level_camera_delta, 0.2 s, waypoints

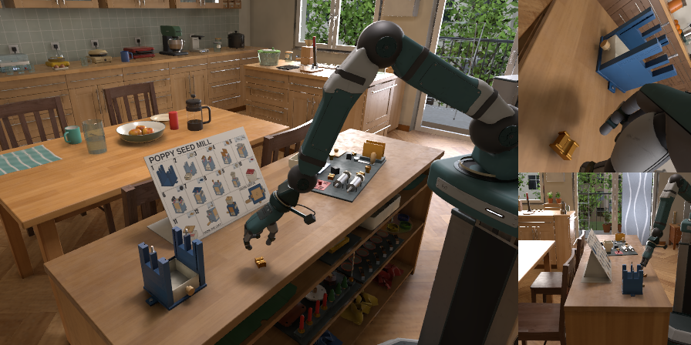R 3 607 844, -3 96 29, -95 6 -31, 25, tips 15 19 124, 15 75 126, 6 44 74. Base. Camera 1474, 0 42 91, 100 -1 0

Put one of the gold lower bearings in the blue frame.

R500499500500500500499t500500500i500500500m500500500 B500500500
